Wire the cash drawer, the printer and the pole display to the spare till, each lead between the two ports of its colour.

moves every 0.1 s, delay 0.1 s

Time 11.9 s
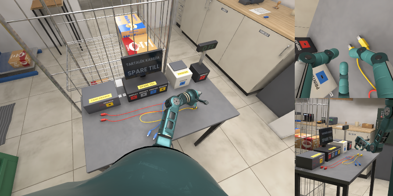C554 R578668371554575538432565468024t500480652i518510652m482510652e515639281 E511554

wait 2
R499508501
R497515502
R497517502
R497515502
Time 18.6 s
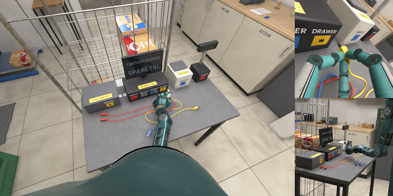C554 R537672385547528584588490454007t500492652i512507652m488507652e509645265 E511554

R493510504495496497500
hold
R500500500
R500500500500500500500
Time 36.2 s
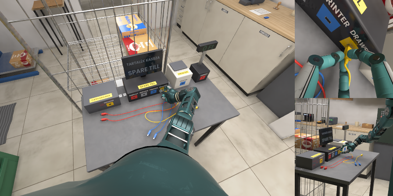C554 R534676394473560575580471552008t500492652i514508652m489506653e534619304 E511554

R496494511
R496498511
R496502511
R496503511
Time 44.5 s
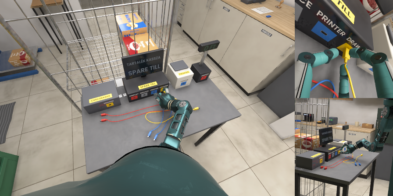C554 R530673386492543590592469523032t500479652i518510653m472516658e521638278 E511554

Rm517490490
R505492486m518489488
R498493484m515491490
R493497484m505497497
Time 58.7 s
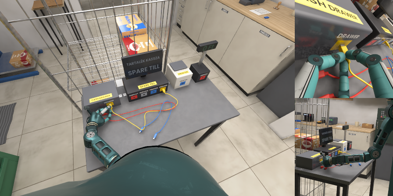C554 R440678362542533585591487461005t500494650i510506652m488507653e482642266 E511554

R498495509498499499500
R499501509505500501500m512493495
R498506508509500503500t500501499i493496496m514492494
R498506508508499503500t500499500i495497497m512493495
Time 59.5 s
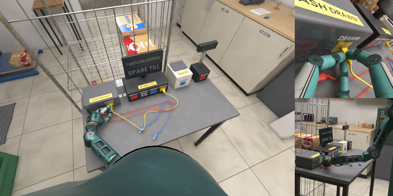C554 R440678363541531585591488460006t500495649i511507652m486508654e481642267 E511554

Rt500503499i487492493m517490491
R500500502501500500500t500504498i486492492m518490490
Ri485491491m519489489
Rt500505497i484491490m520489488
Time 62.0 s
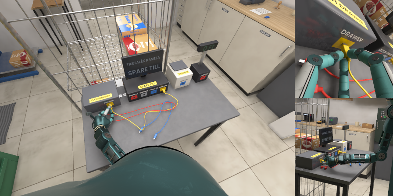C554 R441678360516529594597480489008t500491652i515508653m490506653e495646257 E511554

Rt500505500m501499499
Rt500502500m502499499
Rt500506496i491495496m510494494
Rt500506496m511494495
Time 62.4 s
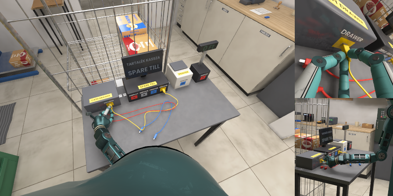C554 R441678360516529594597480489005t500495653i514508653m491505653e495646257 E511554

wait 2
R500499501
R499499503
R499498505
R498498506
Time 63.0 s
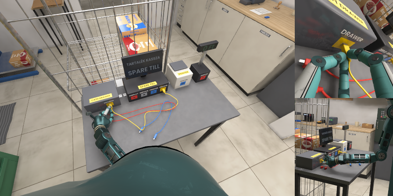C554 R441678360517529594597480489003t500496652i514508652m492505653e495646257 E511554

R498498507
R498501507
R497503508
R497503508
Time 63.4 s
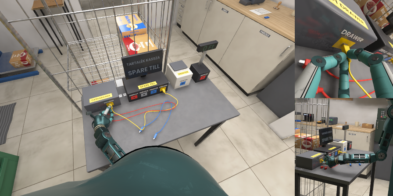C554 R441678361517529594597480489003t500497651i513508652m491505653e494646258 E511554

R497500508
R498496509
R497493509
R497494509
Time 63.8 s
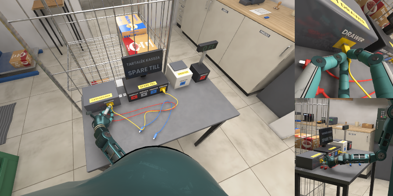C554 R441678361517529594597480489003t500497651i513508652m491505654e493645259 E511554

R497496510t500504498i492495496m511493494
R497500510i491495495m513493493
R497503510t500505497i490494495m514492492
R497503510t500506497i488493494m515491492
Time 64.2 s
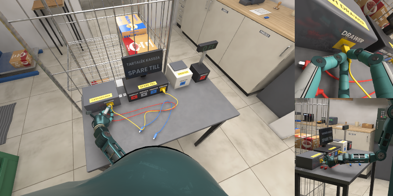C554 R441678362517529594597480489002t500497651i513508652m491505653e493645260 E511554

R497501510t500507496m516491491
R497497510t500508496i486492493m517490490
R497495510i485491492m518490489
R497495510t500509495i484491491m519489488
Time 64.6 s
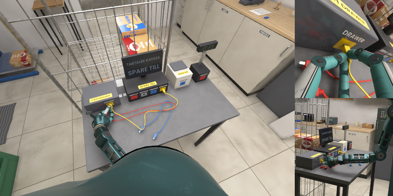C554 R441678362517529594597480489002t500498651i513508652m491505653e493645260 E511554

hold
Rt500511494i482490490m521488487
R499498509t500511493i481489489m522487486
Rt500512493i481489488m523487485
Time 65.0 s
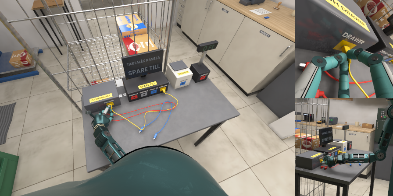C554 R440678362517530594597480489002t500498651i513507652m491505653e493645260 E511554

Rt500513492i480488487m524486484
Ri479488486m525486483
R499501509t500514491i478487485m526485482
R499504510t500515490i477487484m527485481
Ri476486484m527484480
Rt500516489i475485483m528484479
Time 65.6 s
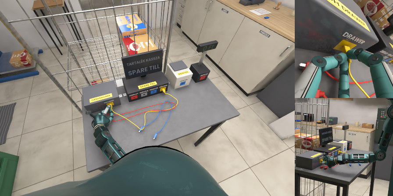C554 R440678362517529594597480489001t500498650i513508652m491505653e493645260 E511554

R499499510t500517489i474485482m529483478
R499495509t500516489m528484479
R499495509t500512492i479488487m524486484
Rt500511494i481489489m522487486
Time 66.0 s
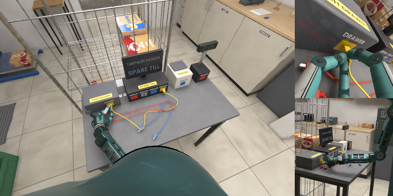C554 R440678362517529594597480489001t500499650i513507652m491505653e493645260 E511554

R499499509
R499502509t500512492i479488487m524486484
R499501509t500513491i478487486m525486483
Rt500514491i477487485m526485482
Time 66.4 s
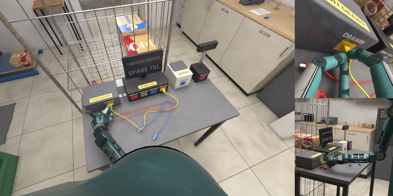C554 R440678362517529594597480489001t500498650i513507652m491505653e493645260 E511554

R499499509t500515491i476486484m527485481
Rt500515490m527484480
Rt500516489i475485482m528484478
Rt500517489i474485482m529483478
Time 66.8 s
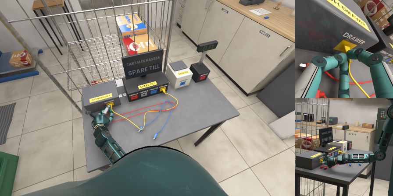C554 R440678362517529594597480489001t500499650i513507652m491505653e493645260 E511554

Rt500517488i473484481m530483477
R501499506t500514491i477487485m526485482
R502498503t500510494i482489489m521488486
R503498501t500506497i487492493m516491491
R503499500t500502499i492496497m511494495
R502499503i493496497m510494495
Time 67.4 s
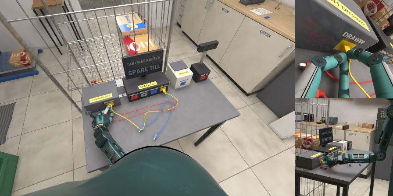C554 R441678361517529594597480489002t500497651i513507652m491505653e494645258 E511554

R501499505m509495495
Rt500498499i496498497m505497496
Rt500490501i501500499m498501498
Rt500484501i504502500m492504499
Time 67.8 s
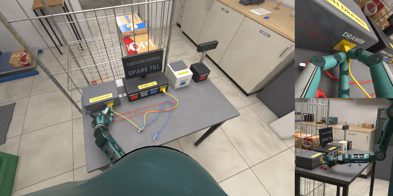C554 R441678362517529594597480489004t500496651i513508652m490506653e494645259 E511554

R502500502t500485502i505503501m492505500
R501500500t500492501m492505501
R499499496m493504501
R495496491m497502501
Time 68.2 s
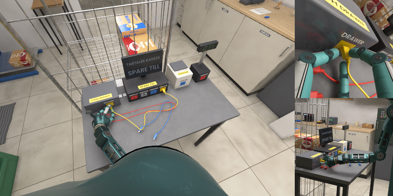C554 R441678361517529594597480489024t500480653i518510652m482510652e493645258 E511554

R493493487m501500500
R494489483
R496487481
R499491487
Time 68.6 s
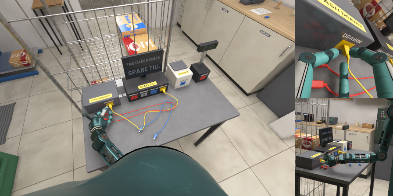C554 R438675356516529594597480489025t500480653i518510653m481511653e495646256 E511554

R500496495
hold
hold
hold
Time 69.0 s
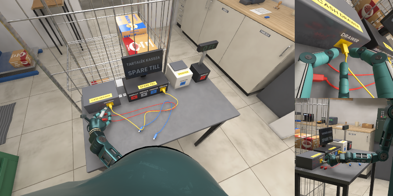C554 R438673353516529594597480489025t500480653i518510653m482511652e496646254 E511554

hold
R501493497502500505500t500495500i504502500m496502500
R503487494504499511500t500489500i509505500m491505500
R504486493504498515500t500484500i513508500m487508500
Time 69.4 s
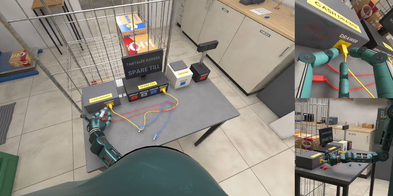C554 R438671352515528595598485489029t500477653i520511653m480511652e497646254 E511554

R505488495504498518500t500483500i516509500m484509500
R505489496504497519500t500483500i516509500m484509500
R506491496502496519500t500483500i516509500m484509500
R508492495501495518500t500482500i516509500m484509500
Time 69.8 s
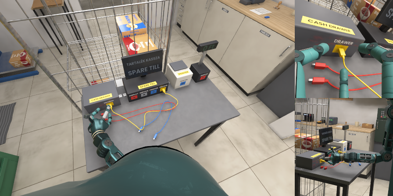C554 R440666350504525597599512493070t500456653i537522653m463522653e502647249 E511554

R510492496500494518500t500482500i517510500m483510500
R510493495499493518500t500482500i517510500m483510500
R512494495498493518500t500482499i516509499m484509499
R514495495497492518500t500486499i516509499m484509499
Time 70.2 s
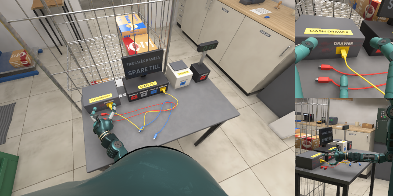C554 R443663348488525596593537501117t500433653i558533653m442533653e508647243 E511554

R516497495495491517500t500484499i513507499m487507499
R518499493492490514500t500492500m492505500
R519501490489489511500t500495500
R520502488486489509500
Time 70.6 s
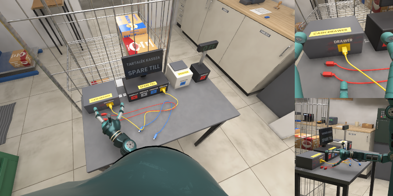C554 R450662345470529591581558509148t500416652i573542652m427542652e510646236 E511554

R520504487484490507500
R520505487483491503500
R519505487482492500500
R518505487481493498500
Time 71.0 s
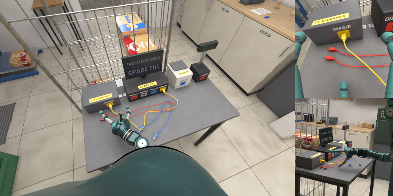C554 R458664339455546577575565506148t500415652i573542652m427542653e507645231 E511554

R517505487481494497500
R516505488481496495500
R514505489481496494500
R512505490481497493500
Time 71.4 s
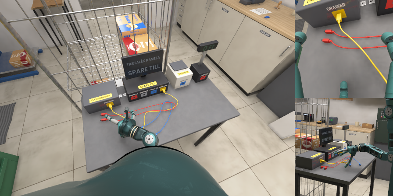C554 R465667333453567558579561494148t500415652i573542652m427542653e504645232 E511554

R511505491482497492500
R510505492482498492500
R508504494482499492500
R506503495482499491500
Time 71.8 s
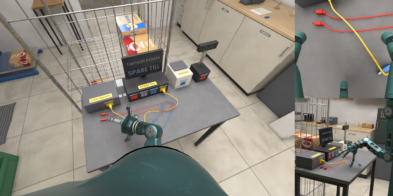C554 R470670329459584536585549482148t500415652i573542652m427542653e503646240 E511554

R506503495482499491500
R505503496482500491500
R504504497483501491500
R502504498483502490500
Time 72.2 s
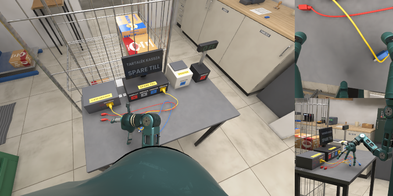C554 R473672326471595512591531472148t500415652i573542652m427542653e504647251 E511554

R502503499483502491500
R502503500485502493500
R502504500489502495500
R501503499494501497500
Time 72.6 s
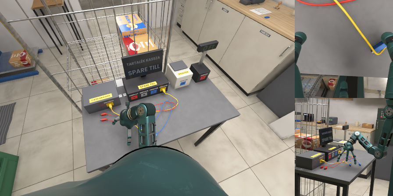C554 R474673325482598490592513464148t500415652i573542652m427542653e503645263 E511554

hold
hold
hold
R497506493
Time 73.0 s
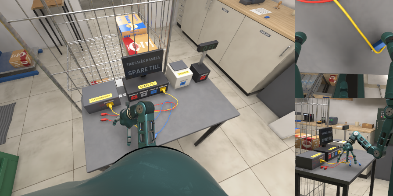C554 R474674325484598487592510463148t500415652i573542652m427542653e503645265 E511554

R495511485
R495509476
R497503472
R500501472
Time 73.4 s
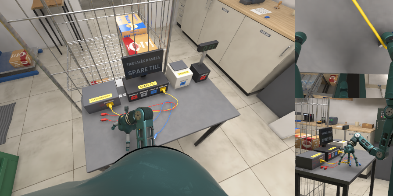C554 R472677317484598487592511463148t500415652i573542652m427542653e503646258 E511554

R502503474
R506506481
R510508488
R511509498
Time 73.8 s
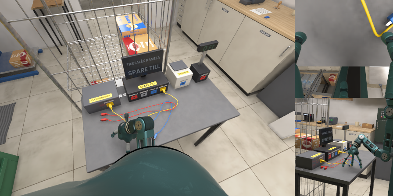C554 R474679308484598488592511463148t500415652i573542652m427542653e504647248 E511554

R509508506
R505505506
hold
hold
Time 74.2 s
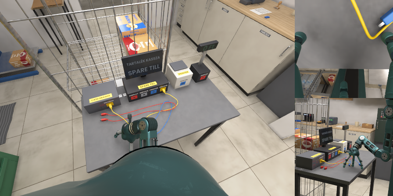C554 R477681309484598487592511463148t500415652i573542652m427542653e504647247 E511554

hold
R498497504
R496494507
R493496508
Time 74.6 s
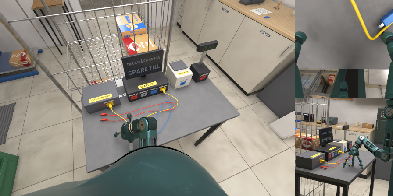C554 R476680310484598487592511463148t500415652i573542652m427542653e504647248 E511554

R492499508
R491501508
R491502507
R490504508
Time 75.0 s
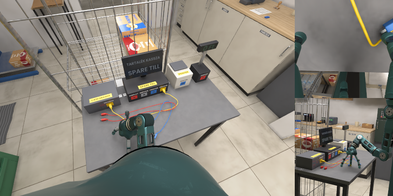C554 R473680313484598487592510463148t500415652i573542652m427542653e504647251 E511554

R490503510
R490502512
R491501514
R492500515
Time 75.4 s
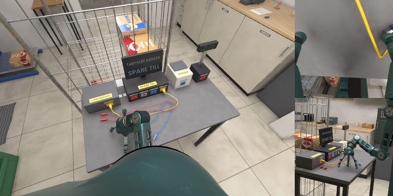C554 R469681318484598487592510463148t500415652i573542652m427542653e503646255 E511554

R494500515
R496500516
R498500516
R500499514
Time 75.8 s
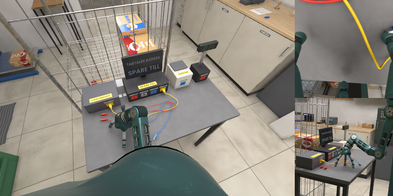C554 R467681324484598487592510463148t500415652i573542652m427542653e502645262 E511554

R501498511
R501494505
R502488498
R508482490500502500500
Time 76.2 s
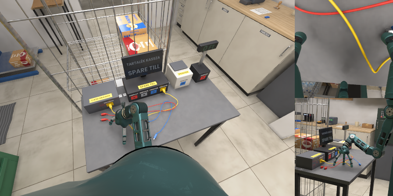C554 R467680328484598487592511463148t500415652i573542652m427542653e501645266 E511554

R517479484500504500500
R528483478500505500500
R535490472499505500500
R538496470499506500500
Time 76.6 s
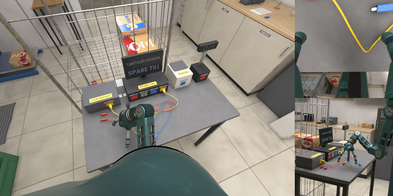C554 R476672320483598488590511458148t500415652i573542652m427542653e503646261 E511554

R538500470500506499500
R537504471500506499500
R535508472499505499500
R527515478499503500500
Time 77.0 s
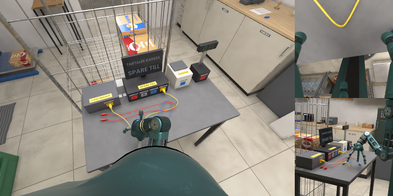C554 R491673308482598490586511450148t500415652i573542652m427542653e504647248 E511554

R518518486499502500500
R509513493
hold
R500501500500500499500
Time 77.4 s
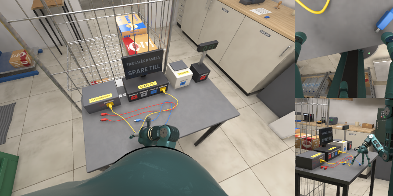C554 R498678302481598490585511448148t500415652i573542652m427542653e502646241 E511554

hold
R500501500
R498506502
R496511503
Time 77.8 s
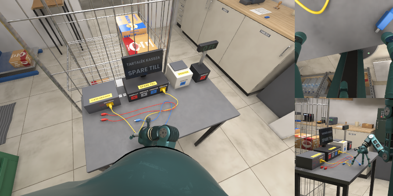C554 R498679303482598490585510448148t500415652i573542652m427542653e502646241 E511554

R492508505500498500500
R489503506500496501500
R489499508499495502500
R490498510499496502500
